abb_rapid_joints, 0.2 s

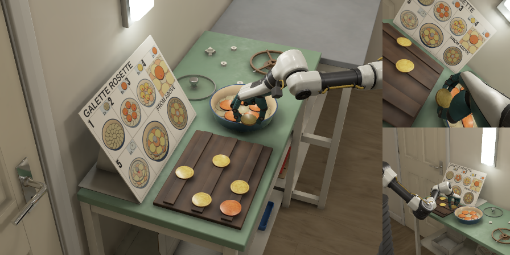R joints -6 51 103 28 -62 38, 432 -497 79, -1 0 -100, 92 -40 -1, 43, tips 15 18 124, 24 76 125, 6 77 125, -10 42 56, -22 42 51. Torso joints 430. Base. Camera 694 721 1033, -6 -78 -63, -100 7 0
MoveAbsJ [-5.5,50.6,102.5,28.5,-62.1,37.9], vmax, fine, tool0;
g_MoveTo 43.4;
Set_thumb [14.8,18.0,124.0];
Set_index [24.3,76.2,125.3];
Set_middle [6.2,76.6,125.0];
Set_ring [-10.0,42.4,56.1];
Set_little [-21.9,41.5,50.8];
Set_torso [430.0];
Set_base [0.0,0.0,0.0];

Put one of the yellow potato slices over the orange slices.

MoveAbsJ [-3.4,55.1,94.1,36.9,-56.2,30.8], vmax, fine, tool0;
g_MoveTo 29.0;
Set_thumb [16.0,27.8,122.6];
Set_index [23.6,70.1,124.6];
Set_middle [6.2,71.2,123.4];
Set_ring [-10.5,41.9,56.7];
Set_little [-21.6,41.5,50.7];
Set_base [-0.1,0.0,0.0];
